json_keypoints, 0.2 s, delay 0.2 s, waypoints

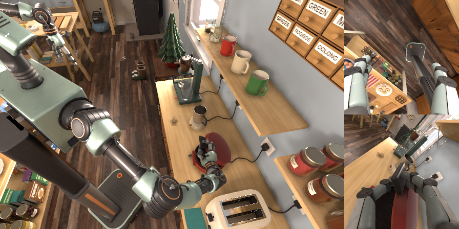R 432 -526 238, 75 57 -33, 62 -42 67, 15, tips 0 -21 146, 12 7 146, -12 16 146. L 314 326 526, 0 0 -100, 0 -100 0, 126, tips 0 75 145, 12 -74 147, -12 -74 147. Camera -54 -640 1068, 53 35 -77, 56 -83 0
{"right": {"points": [341.9, -595.1, 278.2, 420.8, -518.8, 226.5, 442.6, -533.6, 250.0], "thumb": [0.0, -21.1, 145.6], "index": [11.5, 6.8, 146.2], "middle": [-11.5, 15.8, 145.8]}, "left": {"points": [314.1, 325.7, 645.6, 313.8, 252.7, 525.6, 313.9, 398.8, 525.7], "thumb": [0.0, 75.1, 145.4], "index": [11.5, -74.1, 146.5], "middle": [-11.5, -74.1, 146.5]}}

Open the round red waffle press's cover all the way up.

{"right": {"points": [379.7, -660.9, 325.9, 475.9, -595.0, 295.7, 486.7, -609.4, 305.3], "thumb": [0.0, -14.3, 143.5], "index": [11.5, 2.4, 144.3], "middle": [-11.5, 13.5, 145.5]}, "left": {"points": [314.2, 325.5, 645.7, 314.0, 252.4, 525.7, 314.1, 398.5, 525.7]}}
